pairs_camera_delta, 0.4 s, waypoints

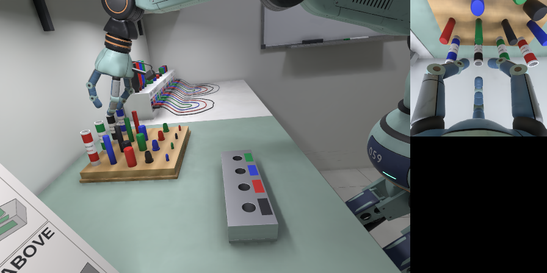R -259 -83 583, -31 86 40, -50 21 -84, 40, tips 0 -28 146, 24 14 147, -24 14 147. Base. Camera 277, -9 -91 -41

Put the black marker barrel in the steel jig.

position x=-3 y=+4 z=+1 rotation rx=+0.0 ry=-0.3 rz=+0.4 grip=+1 thumb thumb_x=+0 thumb_y=+0 thumb_z=+0 index index_x=+0 index_y=+0 index_z=+0 middle middle_x=+0 middle_y=+0 middle_z=+0 | base forward=-1 left=+0 turn_left=+0.0
